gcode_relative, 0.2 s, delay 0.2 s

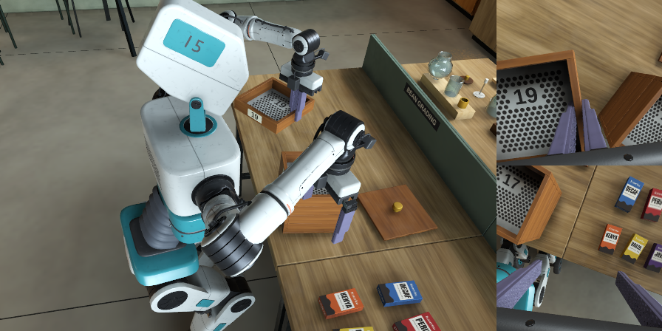R 249 -363 282, 0 0 -100, 0 -100 0, 128. L 417 64 219, 1 0 -100, 38 -93 0, 11. Base. Camera -171 -828 1029, 31 64 -70, 92 -40 4

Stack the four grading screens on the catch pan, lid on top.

T1 G91 G1 X-0.4 Y-0.4 Z0.0
T2 G91 G1 X0.2 Y-0.5 Z-0.1 A0.0 B0.1 C-0.3 S0.0
M100 (base) 0.0 0.0 -6.5
